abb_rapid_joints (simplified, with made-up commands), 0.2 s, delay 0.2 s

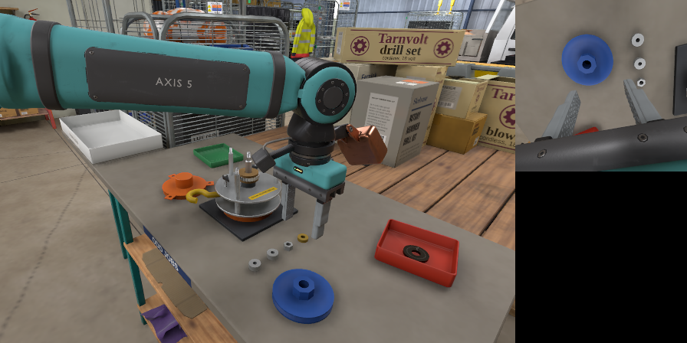R joints 25 1 95 0 84 -25, 609 -260 153, 0 1 -100, 2 100 1, 58. Base. Camera 260 -521 454, 61 66 -43, 74 -67 2
MoveAbsJ [25.5,0.9,95.3,0.4,83.8,-24.6], v10, fine, tool0;
g_MoveTo 58.3;
Set_base [0.0,0.0,0.0];

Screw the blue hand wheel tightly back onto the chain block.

MoveAbsJ [28.1,1.8,101.8,0.1,76.5,-27.3], v200, fine, tool0;
Set_base [-0.1,0.0,0.0];
